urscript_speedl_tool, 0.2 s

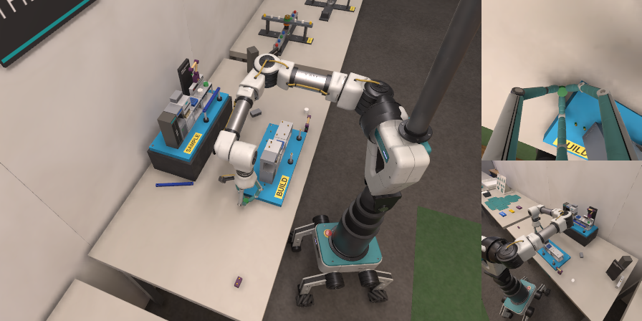R -13 1070 610, 0 100 0, 35 0 94, 16, tips 0 -13 199, 13 8 199, -13 8 199. Base. Camera 1084, -2 80 60, 100 3 0

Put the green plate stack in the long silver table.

speedl(in_tool([0.000, 0.000, 0.000, 0.00, 0.00, 0.00]), a=5)
rq_move(253)
set_thumb([0.000, -0.005, 0.000])
set_index([0.000, 0.000, 0.000])
set_middle([0.000, 0.000, 0.000])
set_base([0.000, 0.000, 0.00])
